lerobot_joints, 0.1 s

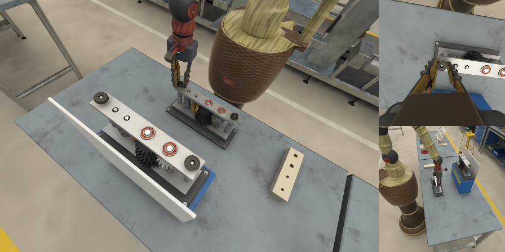R joints 18 1 45 108 0 26 152, 426 -126 180, -1 0 -100, -18 98 0, 27. Torso joints 416. Base. Camera 839 164 675, -46 -24 -86, -58 81 8
{"j1.pos": 17.8, "j2.pos": 1.5, "j3.pos": 45.0, "j4.pos": 108.0, "j5.pos": -0.1, "j6.pos": 25.5, "j7.pos": 151.8, "grip.pos": 20, "t1.pos": 415.5, "forward.pos": 0.0, "left.pos": 0.0, "turn_left.pos": 0.0}

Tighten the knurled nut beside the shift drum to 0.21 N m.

{"j1.pos": 17.6, "j2.pos": 1.2, "j3.pos": 45.0, "j4.pos": 108.2, "j5.pos": 0.1, "j6.pos": 25.2, "j7.pos": 169.9, "grip.pos": 32, "t1.pos": 415.6, "forward.pos": 0.2, "left.pos": 0.2, "turn_left.pos": 0.0}
